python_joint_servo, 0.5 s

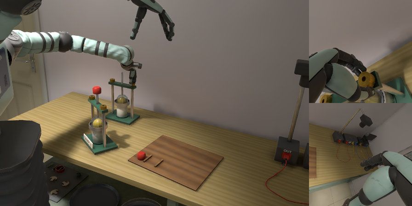R joints 128 55 -93 86 -108 91 -150, 509 -108 587, 0 0 -100, 100 0 0, 81, tips 13 -10 103, 18 89 104, 3 90 105. L joints 55 70 -61 68 77 -88 113, 535 553 224, 1 -1 -100, -35 -93 1, 30, tips 12 -18 104, 20 -61 105, 6 -61 105. Torso joints 421. Base. Camera 368 -883 723, 18 90 -39, 98 -18 4
right.servo_j([2.231, 0.965, -1.624, 1.502, -1.891, 1.592, -2.615])
right.gripper.move(0.081)
right.move_thumb(0.013, -0.010, 0.103)
right.move_index(0.018, 0.089, 0.104)
right.move_middle(0.003, 0.090, 0.105)
left.servo_j([0.968, 1.217, -1.072, 1.191, 1.336, -1.534, 1.977])
left.gripper.move(0.030)
left.move_thumb(0.012, -0.018, 0.104)
left.move_index(0.020, -0.061, 0.105)
left.move_middle(0.006, -0.061, 0.105)
torso.move(0.421)
base.move(0.000, 0.000, 0.000)

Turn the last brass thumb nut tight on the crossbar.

right.servo_j([2.235, 0.966, -1.623, 1.508, -1.891, 1.594, -2.610])
left.servo_j([1.115, 0.949, -1.081, 0.733, 1.522, -1.984, 2.539])
left.gripper.move(0.031)
left.move_thumb(0.012, -0.017, 0.104)
left.move_index(0.020, -0.060, 0.106)
